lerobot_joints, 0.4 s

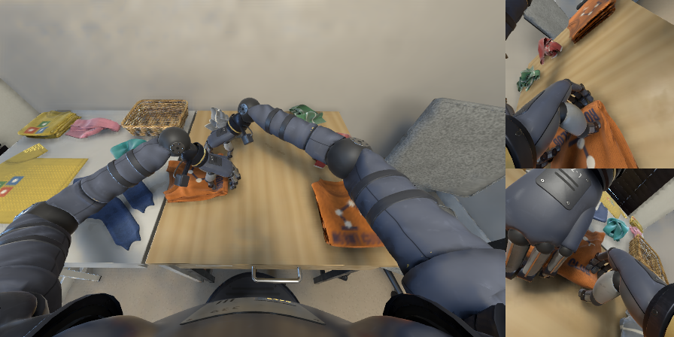R joints 73 2 -78 54 103 -63 -57, 565 124 825, -1 7 -100, -15 99 7, 44, tips 15 17 125, 21 76 126, 4 76 125, -12 77 122, -27 78 109. L joints 47 43 -55 113 77 -74 -24, 442 101 824, -1 7 -100, -15 99 7, 44, tips 15 -17 124, 21 -76 125, 4 -76 125, -12 -77 122, -28 -78 109. Torso joints 622. Base. Head 0 52. Camera 125 0 1327, 61 0 -79, 0 -100 0
{"right_j1.pos": 72.5, "right_j2.pos": 2.2, "right_j3.pos": -78.2, "right_j4.pos": 54.5, "right_j5.pos": 102.6, "right_j6.pos": -62.6, "right_j7.pos": -56.9, "right_grip.pos": 45, "right_thumb_x.pos": 15.0, "right_thumb_y.pos": 17.5, "right_thumb_z.pos": 124.6, "right_index_x.pos": 21.1, "right_index_y.pos": 76.1, "right_index_z.pos": 125.5, "right_middle_x.pos": 4.4, "right_middle_y.pos": 76.0, "right_middle_z.pos": 125.2, "right_ring_x.pos": -12.1, "right_ring_y.pos": 76.7, "right_ring_z.pos": 122.0, "right_little_x.pos": -27.1, "right_little_y.pos": 78.1, "right_little_z.pos": 109.5, "left_j1.pos": 47.3, "left_j2.pos": 42.8, "left_j3.pos": -54.5, "left_j4.pos": 113.1, "left_j5.pos": 76.5, "left_j6.pos": -73.9, "left_j7.pos": -24.2, "left_grip.pos": 46, "left_thumb_x.pos": 14.6, "left_thumb_y.pos": -17.3, "left_thumb_z.pos": 124.2, "left_index_x.pos": 21.4, "left_index_y.pos": -76.2, "left_index_z.pos": 124.9, "left_middle_x.pos": 3.6, "left_middle_y.pos": -76.3, "left_middle_z.pos": 125.2, "left_ring_x.pos": -12.4, "left_ring_y.pos": -76.6, "left_ring_z.pos": 121.5, "left_little_x.pos": -27.8, "left_little_y.pos": -78.3, "left_little_z.pos": 109.0, "t1.pos": 622.4, "forward.pos": 0.0, "left.pos": 0.0, "turn_left.pos": 0.0, "pan.pos": 0.1, "tilt.pos": 52.1}

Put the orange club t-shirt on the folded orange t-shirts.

{"right_j1.pos": 72.1, "right_j2.pos": 1.9, "right_j3.pos": -78.3, "right_j4.pos": 53.8, "right_j5.pos": 102.5, "right_j6.pos": -62.5, "right_j7.pos": -57.4, "right_grip.pos": 45, "right_thumb_x.pos": 15.1, "right_thumb_y.pos": 17.6, "right_thumb_z.pos": 124.6, "right_index_x.pos": 21.1, "right_index_y.pos": 75.8, "right_index_z.pos": 125.5, "right_middle_x.pos": 3.3, "right_middle_y.pos": 76.1, "right_middle_z.pos": 125.2, "right_ring_x.pos": -12.1, "right_ring_y.pos": 76.8, "right_ring_z.pos": 122.0, "right_little_x.pos": -27.0, "right_little_y.pos": 78.3, "right_little_z.pos": 109.5, "left_j1.pos": 46.4, "left_j2.pos": 42.7, "left_j3.pos": -54.9, "left_j4.pos": 112.3, "left_j5.pos": 75.8, "left_j6.pos": -72.9, "left_j7.pos": -25.1, "left_grip.pos": 46, "left_thumb_x.pos": 14.7, "left_thumb_y.pos": -17.1, "left_thumb_z.pos": 124.2, "left_index_x.pos": 21.4, "left_index_y.pos": -75.8, "left_index_z.pos": 124.9, "left_middle_x.pos": 3.6, "left_middle_y.pos": -75.9, "left_middle_z.pos": 125.2, "left_ring_x.pos": -12.4, "left_ring_y.pos": -76.3, "left_ring_z.pos": 121.5, "left_little_x.pos": -27.8, "left_little_y.pos": -78.1, "left_little_z.pos": 109.0, "t1.pos": 622.3, "forward.pos": -0.1, "left.pos": 0.0, "turn_left.pos": 0.0, "pan.pos": 0.0, "tilt.pos": 52.0}
